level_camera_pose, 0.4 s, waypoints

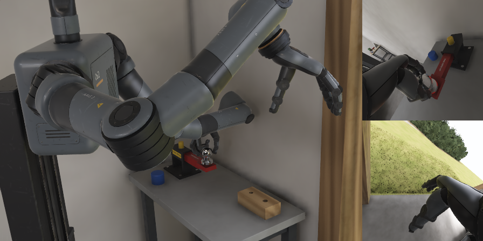R 232 300 894, 0 100 0, 100 0 -9, 96, tips 17 -13 122, 29 106 123, 6 107 125, -18 107 121. L 48 697 1611, -1 100 1, 100 1 -2, 47, tips 17 -14 123, 26 -77 125, 6 -78 125, -13 -40 66. Base. Camera 1713, -2 33 94, 100 7 0
R558575474500600500600500491096t500500500i500500500m500500500r500500500 L512674653499600501600501498047t500500500i500500500m500500500r500500500 B500500500

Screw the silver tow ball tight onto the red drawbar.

R558575473 L512674653499600501590501457016t502474495i499513498m500513496r500500498
